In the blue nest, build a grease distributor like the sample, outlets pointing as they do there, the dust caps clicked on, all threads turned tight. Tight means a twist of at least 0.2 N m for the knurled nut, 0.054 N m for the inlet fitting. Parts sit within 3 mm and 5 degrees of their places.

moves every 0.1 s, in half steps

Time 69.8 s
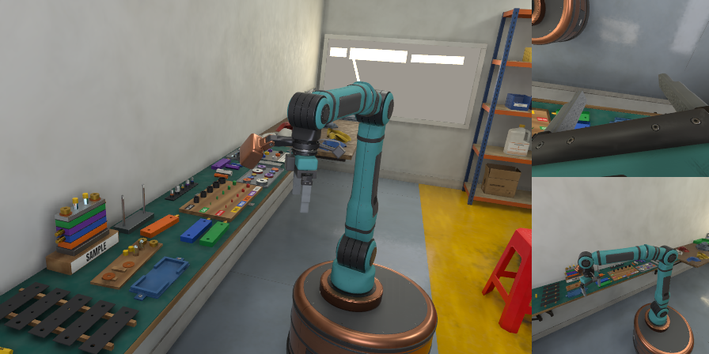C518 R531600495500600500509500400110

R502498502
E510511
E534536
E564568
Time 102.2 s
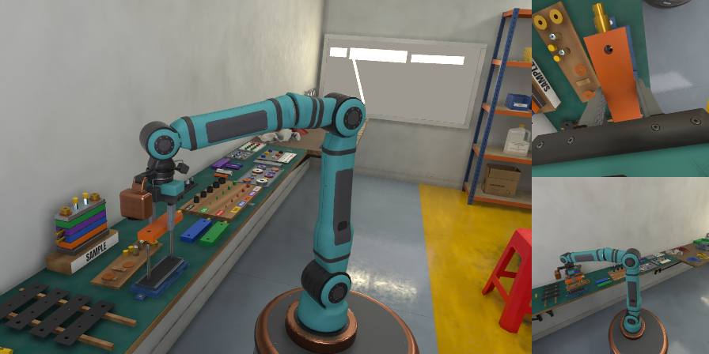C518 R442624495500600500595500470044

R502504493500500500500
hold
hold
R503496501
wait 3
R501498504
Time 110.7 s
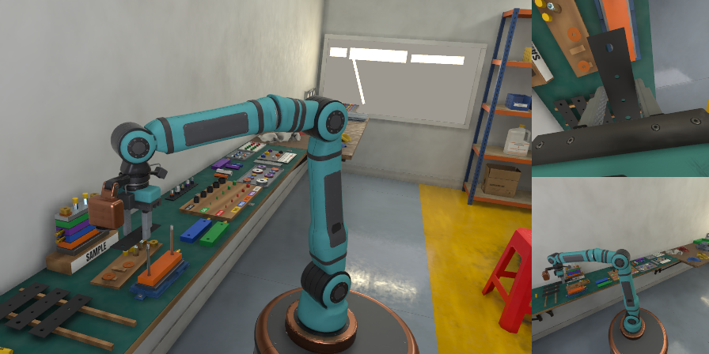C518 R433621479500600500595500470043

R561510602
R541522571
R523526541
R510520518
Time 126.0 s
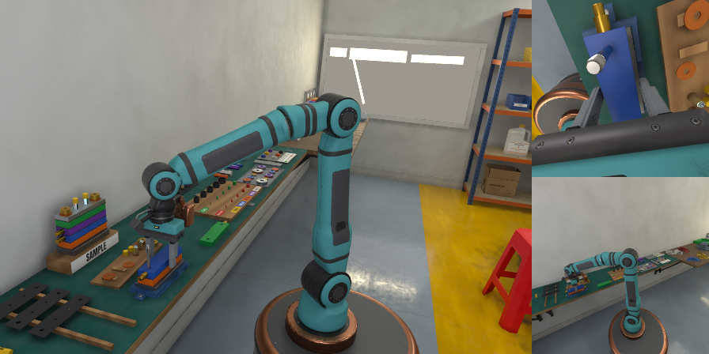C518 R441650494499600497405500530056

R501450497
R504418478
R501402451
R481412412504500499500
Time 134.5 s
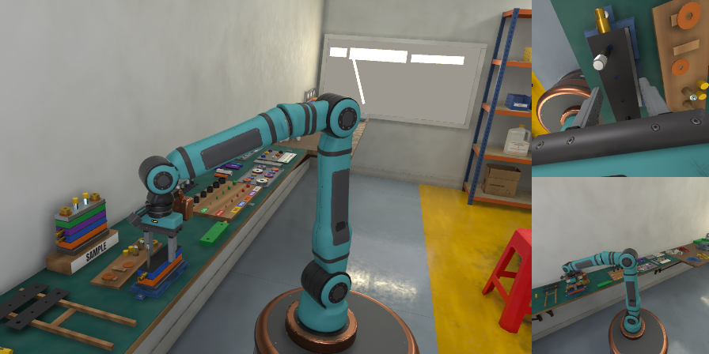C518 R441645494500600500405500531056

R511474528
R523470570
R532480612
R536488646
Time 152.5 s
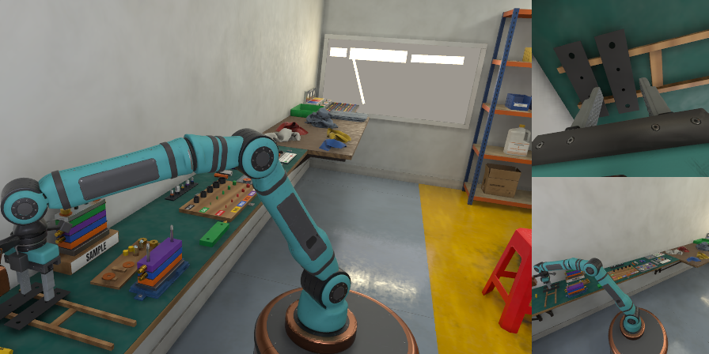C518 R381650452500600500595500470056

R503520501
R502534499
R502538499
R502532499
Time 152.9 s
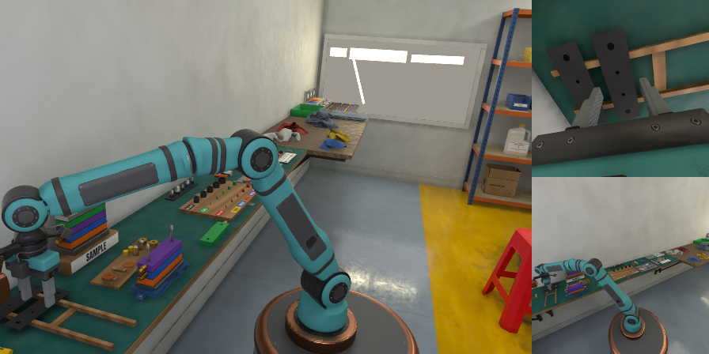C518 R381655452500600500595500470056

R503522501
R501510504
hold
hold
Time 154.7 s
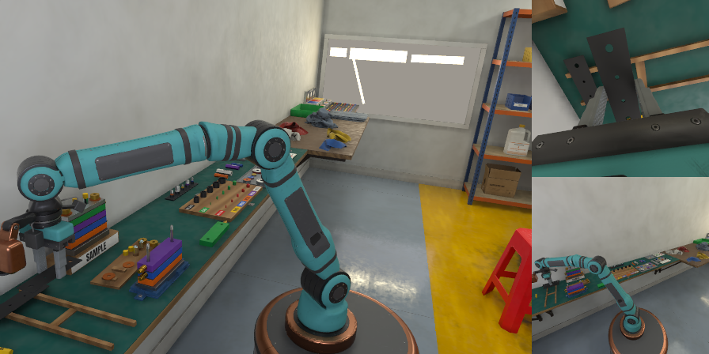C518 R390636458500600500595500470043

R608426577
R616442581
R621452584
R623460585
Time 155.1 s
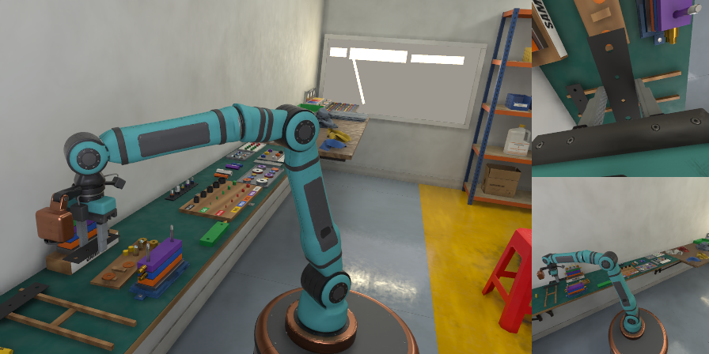C518 R407627470500600500595500470043

R624468587
R622474587
R619482586
R608492577
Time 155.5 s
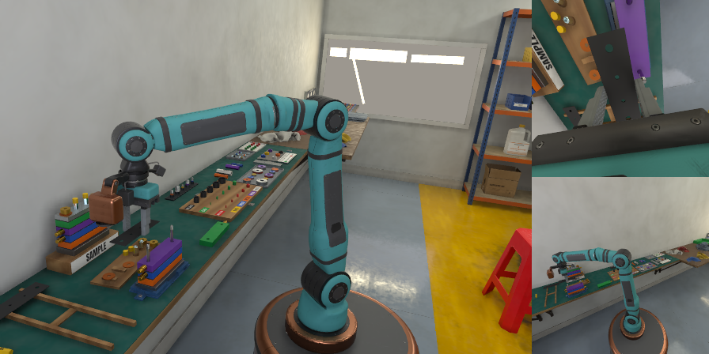C518 R431622487500600500595500470043

R594502565
R564512545
R538518526
R516516512
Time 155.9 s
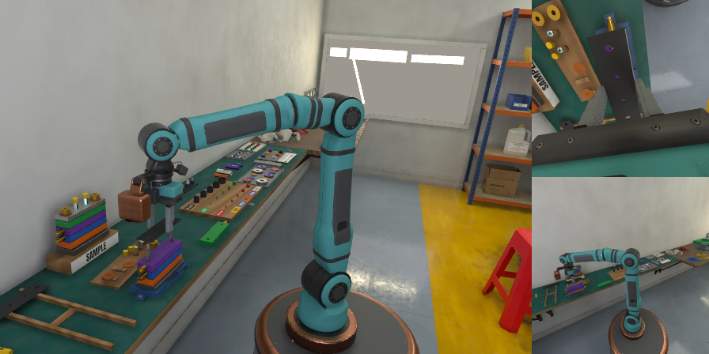C518 R441624494500600500595500470043

hold
hold
hold
R500502500
R497508499
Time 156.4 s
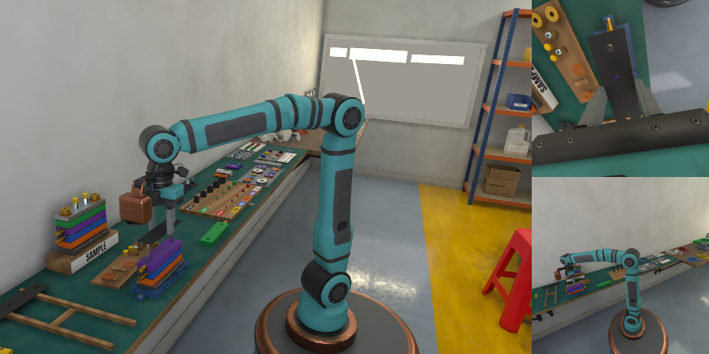C518 R442626494500600500595500470043

R497516499
R500520500
R503526501
R503528501
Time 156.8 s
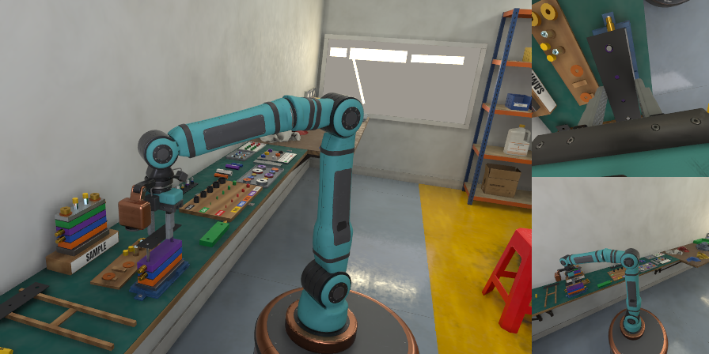C518 R441629494500600500595500470043

R501522502
hold
hold
hold
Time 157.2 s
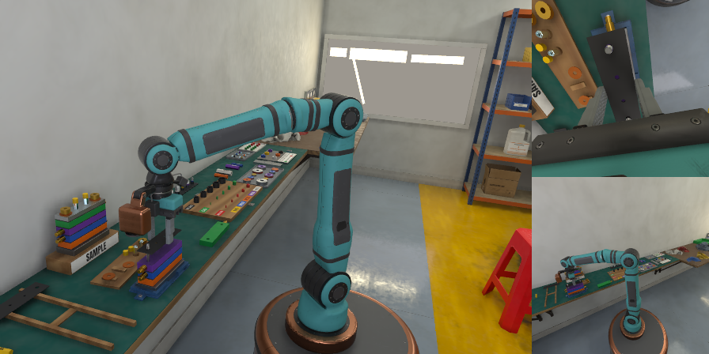C518 R441632494500600500595500470043

R503518501
R503538501
R503546501
R501534502
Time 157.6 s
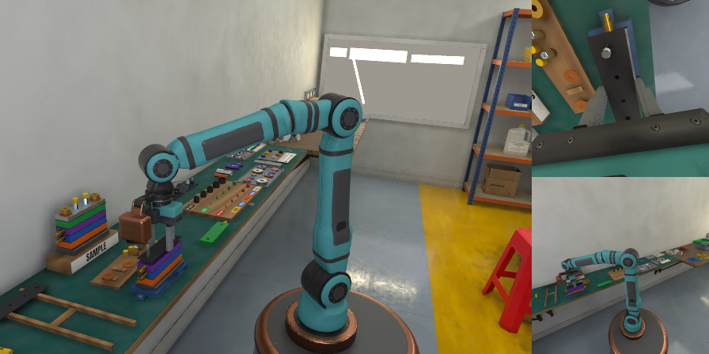C518 R441639494500600500595500470043

hold
R503504501
hold
hold
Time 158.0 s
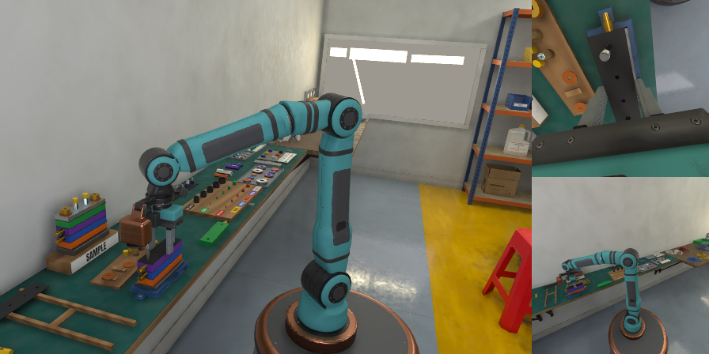C518 R441640494500600500595500470043

R501500502500500500513
hold
hold
R503496501
hold
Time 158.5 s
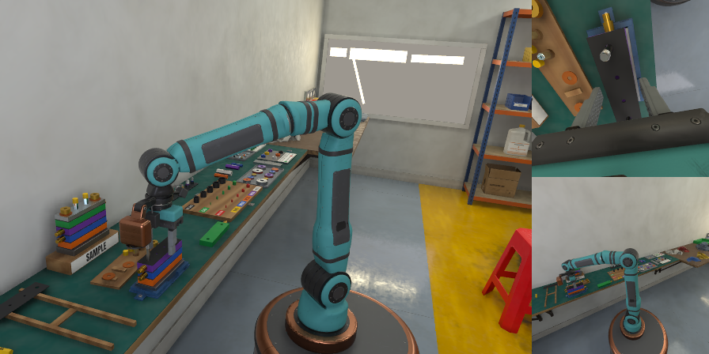C518 R441640494500600500595500470056

hold
hold
R506484511
R513472527
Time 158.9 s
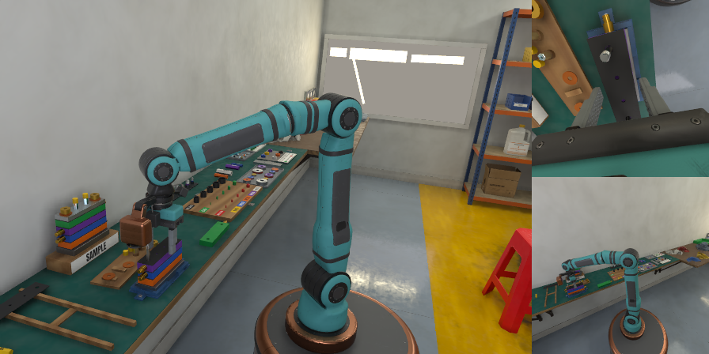C518 R441639495500600500595500470056

R530470570
R549480610
R561490642500498500500
R567498653
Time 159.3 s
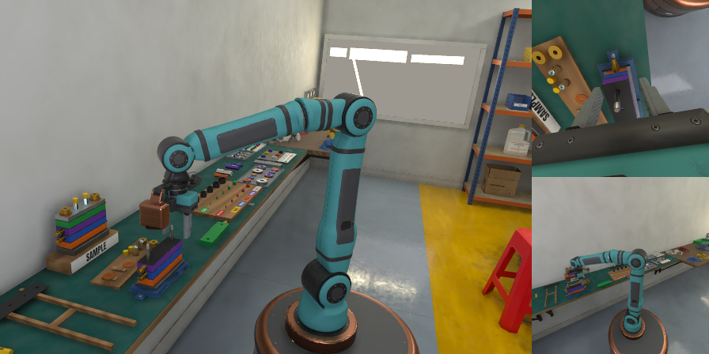C518 R449636513500600500596500470056

R568504657500496500500
R569510659501496502500
R571514658502496501500
R568518655
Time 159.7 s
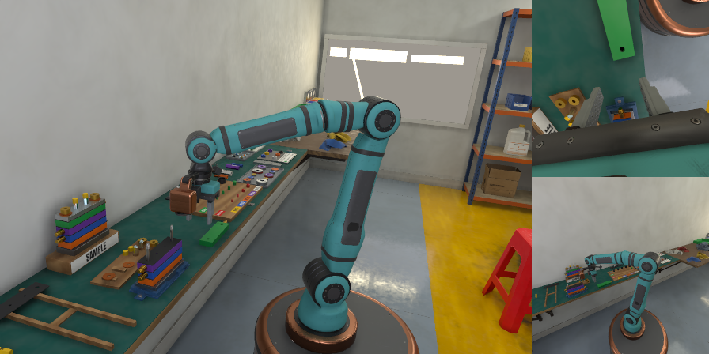C518 R461638541499600499596500473056

R563528640
R552536618
R534542578
R518542541
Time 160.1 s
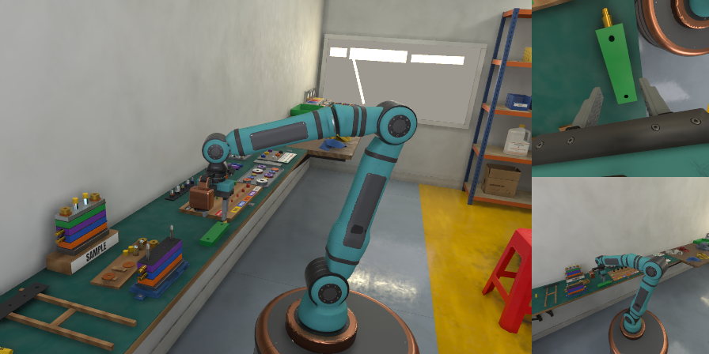C518 R469644559499600500596500473056

R508530514
R503516503
hold
hold
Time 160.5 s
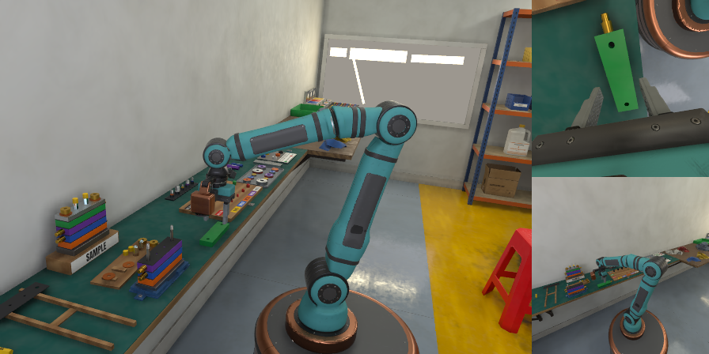C518 R470648560500600500596500473056

hold
R501514502
R500532500
R500552500
R500558500
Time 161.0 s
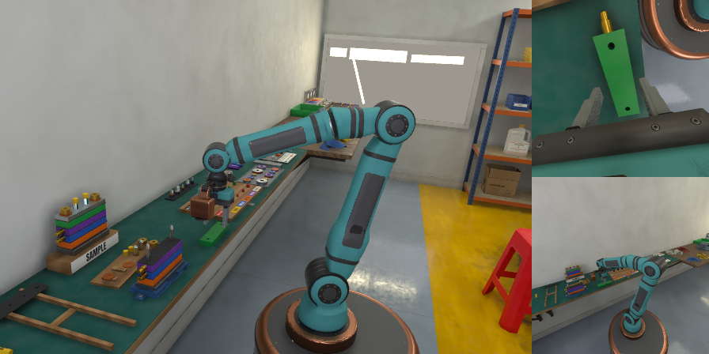C518 R469652560500600500596500473056

R502552499
R502536499
R502518499
hold
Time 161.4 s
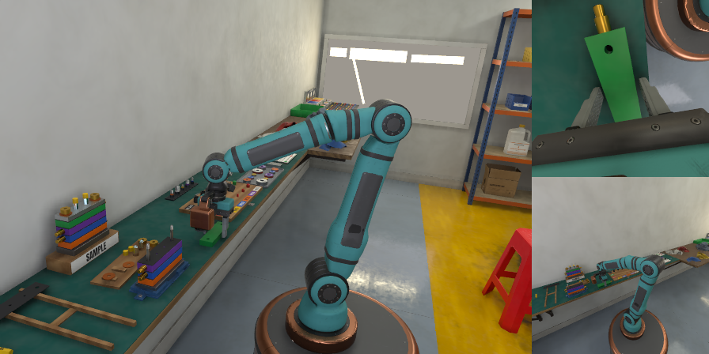C518 R469660560500600500596500473056

hold
R502498499500500500460
R502498499500500500460
R502498499500500500460
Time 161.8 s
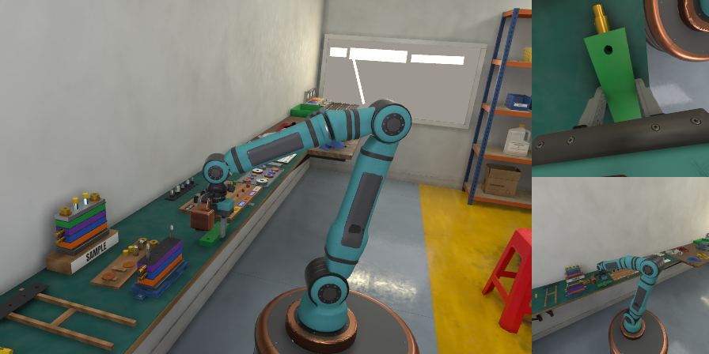C518 R470660560500600500596500473044

R500498500500500500490
R500498500500500500490
R500498500500500500490
hold
hold
R502498501
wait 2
R502480501
R502456499
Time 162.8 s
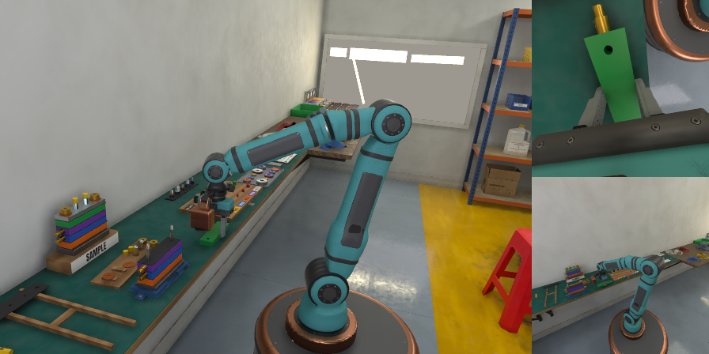C518 R469659560500600500596500473044

R498416494
R496384485
R486368465
R477368440
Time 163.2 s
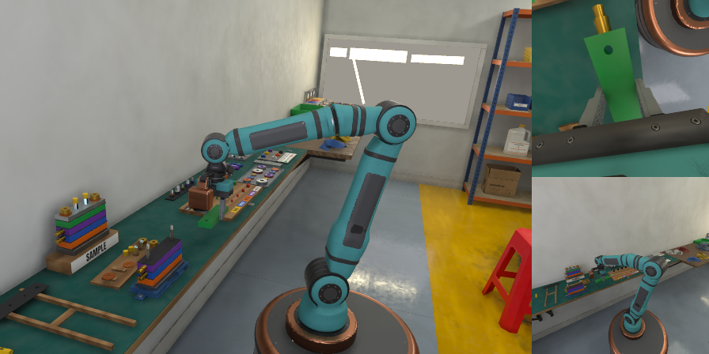C518 R468640557500600501596500473044

R465384412500502500500
R455404392
R448426376498504501500
R444444366498504501500
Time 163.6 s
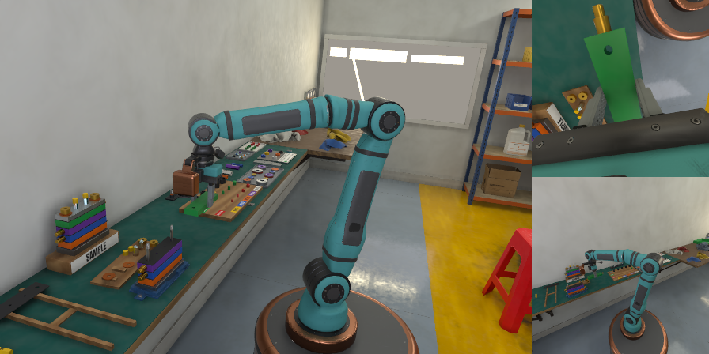C518 R460624538500600501596501471044

R442460361498504501500
R442472359
R441484357
R443492361
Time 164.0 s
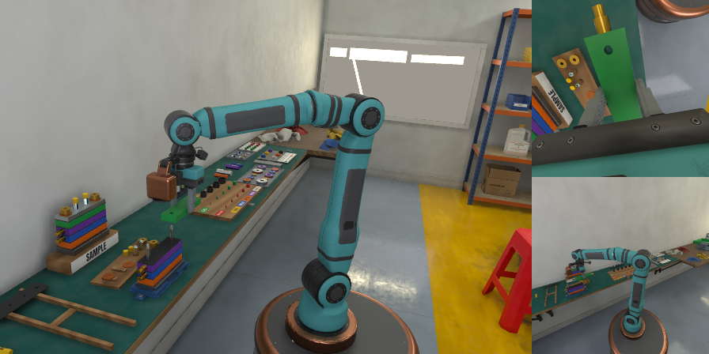C518 R450619514500600501595501470044

R450502373
R457512392
R470522426
R482526457
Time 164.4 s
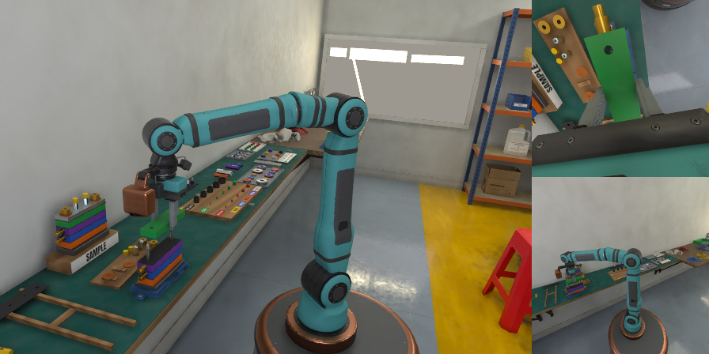C518 R442622496500600501595500470044

R493518483
hold
R500500500
hold
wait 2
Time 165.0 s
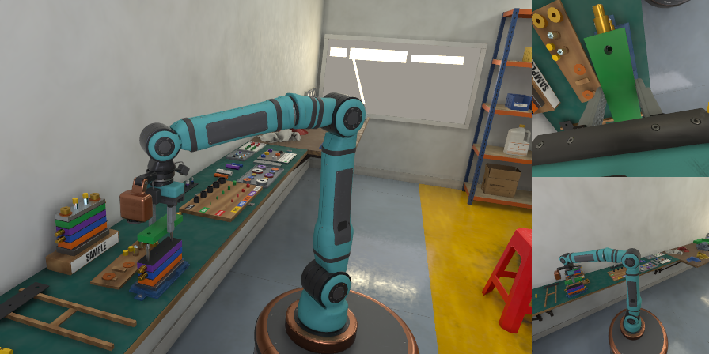C518 R442624495500600500595500470044

R500502500
R497508497
R497516497
R498520501
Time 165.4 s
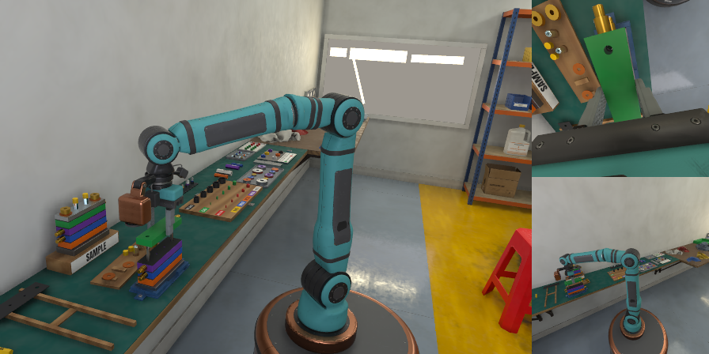C518 R441627494500600500595500470044

R501524502
R503526503
R503518501
R503508501
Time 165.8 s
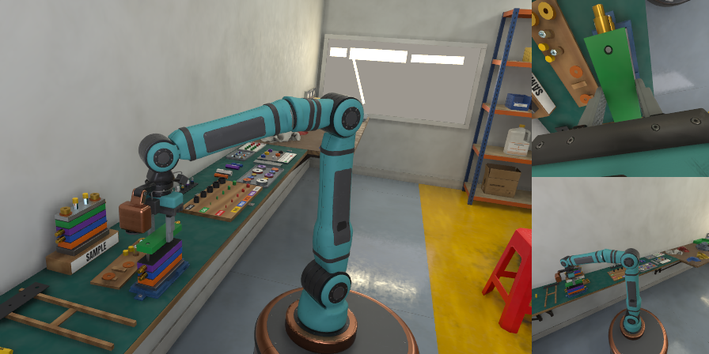C518 R441631494500600500595500470044

hold
hold
hold
R501516502
R501534502
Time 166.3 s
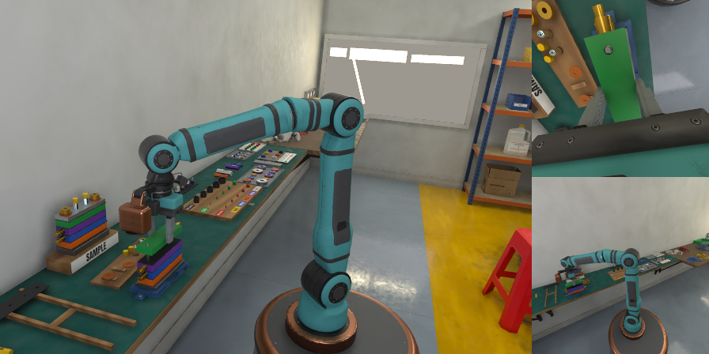C518 R441633494500600500595501470044

R501540502
R503530501
R503514501
hold
